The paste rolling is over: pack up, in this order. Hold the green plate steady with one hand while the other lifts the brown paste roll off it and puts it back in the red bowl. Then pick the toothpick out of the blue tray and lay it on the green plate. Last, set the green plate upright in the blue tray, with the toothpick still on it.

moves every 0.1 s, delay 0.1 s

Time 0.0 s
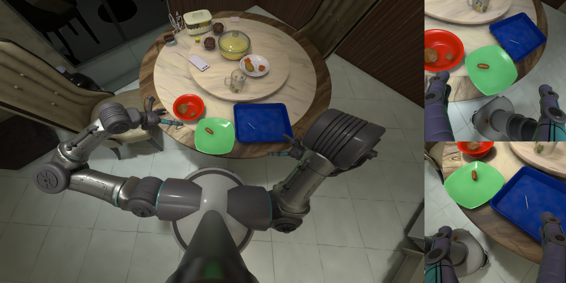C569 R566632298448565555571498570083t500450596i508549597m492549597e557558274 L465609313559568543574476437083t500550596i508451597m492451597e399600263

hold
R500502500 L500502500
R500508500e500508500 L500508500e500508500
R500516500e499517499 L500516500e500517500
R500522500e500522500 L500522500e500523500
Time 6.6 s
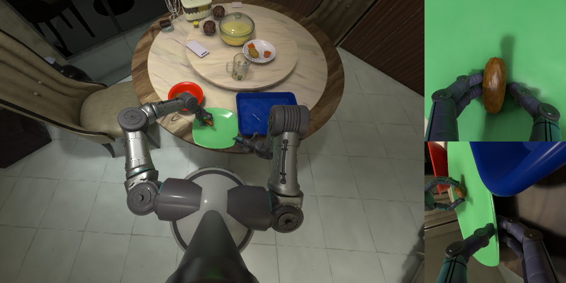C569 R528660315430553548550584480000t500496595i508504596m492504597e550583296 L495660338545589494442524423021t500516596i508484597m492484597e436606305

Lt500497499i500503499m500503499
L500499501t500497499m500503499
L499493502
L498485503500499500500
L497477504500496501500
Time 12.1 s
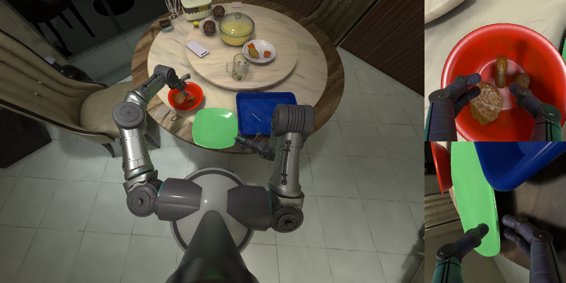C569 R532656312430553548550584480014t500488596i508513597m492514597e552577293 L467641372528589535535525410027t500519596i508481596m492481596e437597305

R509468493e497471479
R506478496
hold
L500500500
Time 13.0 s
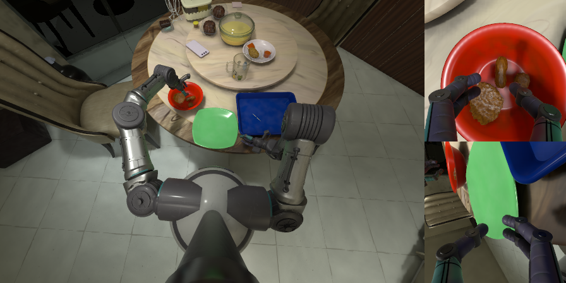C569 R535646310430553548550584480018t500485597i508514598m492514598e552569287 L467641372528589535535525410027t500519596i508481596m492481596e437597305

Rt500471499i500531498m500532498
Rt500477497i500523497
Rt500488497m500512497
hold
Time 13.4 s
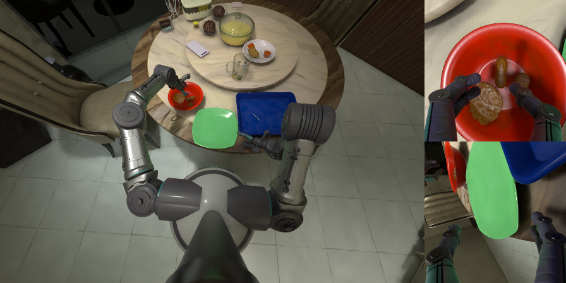C569 R535646310430553548550584480081t500453597i508546598m492546598e552569287 L467641372528589535535525410027t500519596i508481596m492481596e437597305

Ri500502499
R500499501500499499500t500501500i500499500m500499500
R504496507501497493500t500505500i500495500m500495500
R508494514502494487500t500508499i500492499m500491499
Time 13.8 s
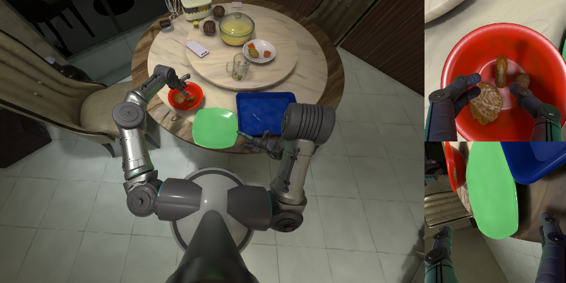C569 R535646311430554547552583480083t500451596i508548597m492548597e550568286 L467641372528589535535525410027t500519596i508481596m492481596e437597305

R510494519503491482500t500510495i500490495m500490495
R512495522503488480500t500510493i500490492m500489492e484494493
R513496524502487479500t500509491i500490490m500489490e491497496
R513497524502487480500t500509491i500490491m500490491e495499499
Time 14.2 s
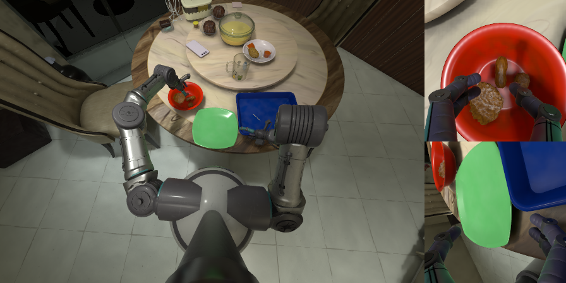C569 R540644319440570540574567493060t500463592i508535592m492534592e544565284 L467641372528589535535525410027t500519596i508481596m492481596e437597305

R513498524501486480500t500509493i500490494m500490494e499501501
R513499524500485480500t500509496i500490497m500490497e500504504
R513499524500484481500t500508499i500490499m500490499e497508507
R513500524499484482500t500509500i500489500m500489500e496511510
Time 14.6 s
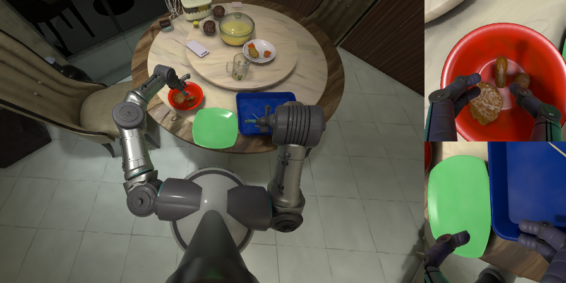C569 R545643330456585529590542513037t500474584i508523585m492522585e543567285 L467641372528589535535525410027t500519596i508481596m492481596e437597305

R513501524498483483500t500509500i500494500m500495500e497515512
R513502524497483483500t500509500i500495500m500495500e499517514
R512504523496483483500t500507500i500496500m500496500e499521515
R512507522496482484500t500496499i500497499m500497499e498526517
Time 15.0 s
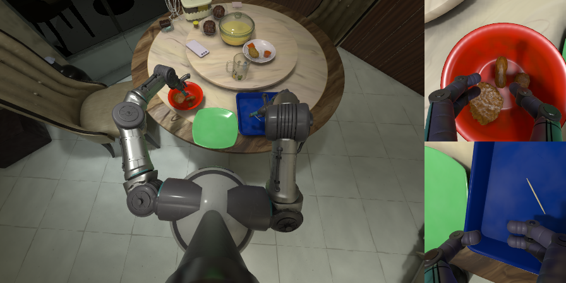C569 R551644340474595517592519535019t500484584i508515585m492515585e542575291 L467641372528589535535525410027t500519596i508481596m492481596e437597305

R511511521495482485500t500496500i500499500m500499500
R509515518494482485500t500499500i500499500m500499500
R507517514494483487500t500504500m500500501
R505516510494486490500t500504499i500497499m500498499
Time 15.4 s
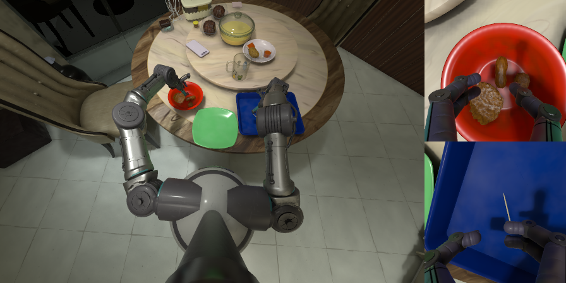C569 R556650348493600505581503558018t500483584i508513585m492512585e542588298 L467641372528589535535525410027t500519596i508481596m492481596e437597305

R503509506496492494500t500502500i500499500m500499500
R501503502t500501500
Rt500503499i500498499m500497499
Rt500501500i500499500m500500501
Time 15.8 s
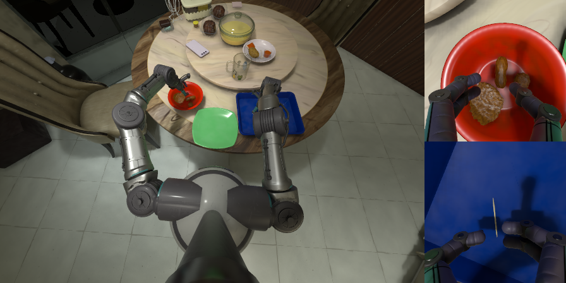C569 R557653351500600500575500566014t500486584i508511585m492511585e543593300 L467641372528589535535525410027t500519596i508481596m492481596e437597305

R500501499t500501500i500501500m500501500
R503512496
R505523493
R505524494
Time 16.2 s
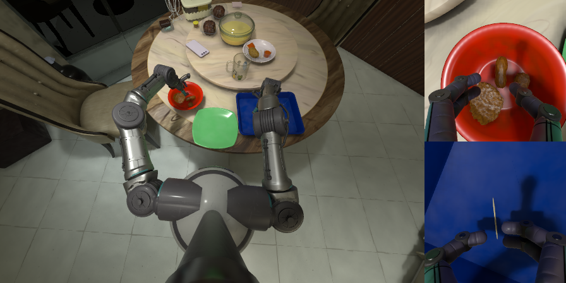C569 R558658349500600500575500566013t500487584i508512585m492512585e543594300 L467641372528589535535525410027t500519596i508481596m492481596e437597305

R502519496
R501514498
R500510500
R500505500
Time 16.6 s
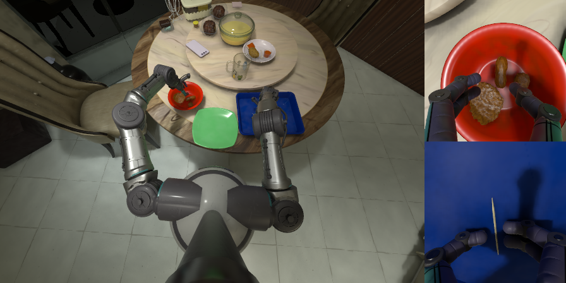C569 R559665348500600500575500566013t500487584i508512584m492512584e544597301 L467641372528589535535525410027t500519596i508481596m492481596e437597305

Ri500500501
Rt500500501m500500501
hold
Rt500501501i500499501
Rt500504501i500496501m500496501
hold
Rt500504501i500496501m500496501
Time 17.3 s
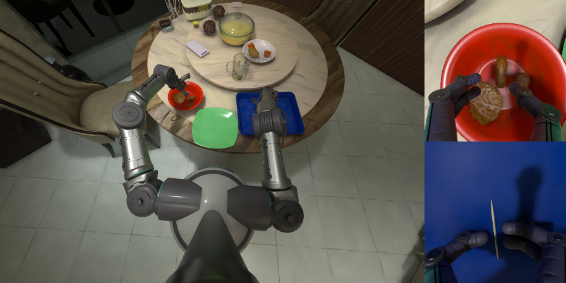C569 R559665348500600500575500566009t500490583i508510584m492510584e544597301 L467641372528589535535525410027t500519596i508481596m492481596e437597305

Rt500503501i500496501m500496501
Ri500496501m500496501
Rt500502501i500496501m500496501
Rt500503501i500496501m500496501
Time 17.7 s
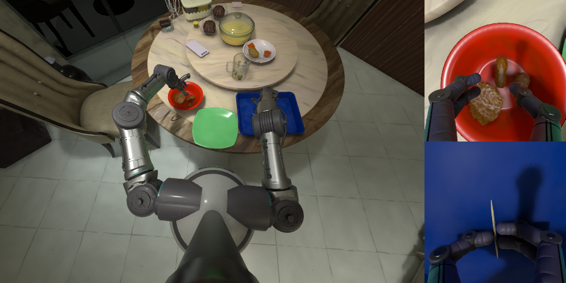C569 R559665348500600500575500566000t500494583i508505584m492505584e544597301 L467641372528589535535525410027t500519596i508481596m492481596e437597305

Ri500496501m500497501
Rt500499500i500500501m500500501
Rt500501498i500499499m500499499
Rt500503497i500498498m500498498
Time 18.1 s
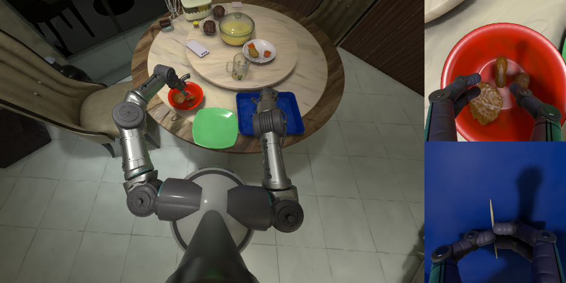C569 R559665348500600500575500566000t500494583i508504584m492504584e544597301 L467641372528589535535525410027t500519596i508481596m492481596e437597305

R500502499t500503498
R500499499t500503499i500498500m500498500
R500495499
R500489500
